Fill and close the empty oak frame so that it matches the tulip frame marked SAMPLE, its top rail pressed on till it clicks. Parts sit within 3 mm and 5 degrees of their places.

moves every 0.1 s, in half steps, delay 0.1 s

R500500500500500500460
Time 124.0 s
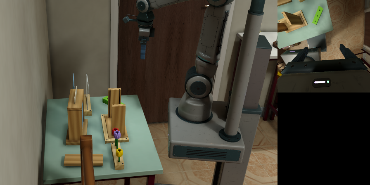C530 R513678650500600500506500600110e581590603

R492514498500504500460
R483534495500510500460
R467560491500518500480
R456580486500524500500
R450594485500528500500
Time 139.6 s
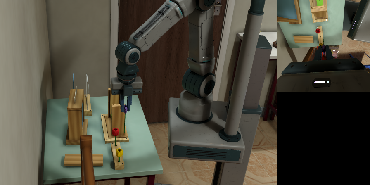C530 R497690549500600500598500518013e562591593

R516490602
R510508608
R508514610
R508518610502500501500
R508520610e526504528
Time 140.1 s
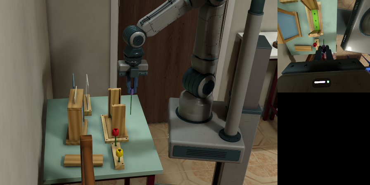C530 R501686574500600500598500518013e575590605

R505522607
R496526602
R475542586
R454556564504500501500
R438560531
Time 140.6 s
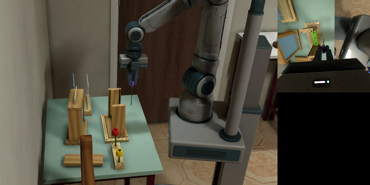C530 R500693601500600500598500518013e576590608

R435556503502500501500
R448544492
R465530493
R483514495
hold
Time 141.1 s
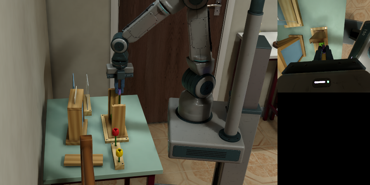C530 R487706604500600501598499518013e555591597

R498500499
hold
R498500501
R491504504
R486510507
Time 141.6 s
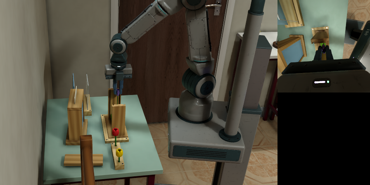C530 R486707604500600501598500518013e554592597

R488516505
R493518502
R498520499502500501500
R499522496504500501500
R502526492508500500500
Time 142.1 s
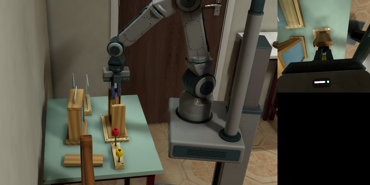C530 R484711605500600502598500518013e549593595

R502530492508500500500
R502526494
hold
R502520501
hold
R502516501
